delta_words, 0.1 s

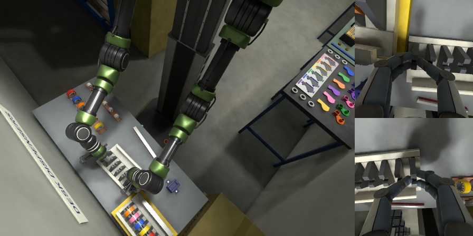R -194 987 255, 6 99 9, -74 -2 68, 7, tips 0 -12 145, 12 12 146, -12 12 146. L -38 1001 120, -9 99 -14, -74 3 67, 7, tips 0 13 145, 12 -11 146, -12 -11 146. Base. Camera 1916, 15 89 44, 99 -17 0

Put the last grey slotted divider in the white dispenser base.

R left 3 down 4 near 3 tipaway 0 close 7t500507497i500493497m500493497 L right 0 tipaway 0 close 7t500494498i500506498m500506497 B500500500
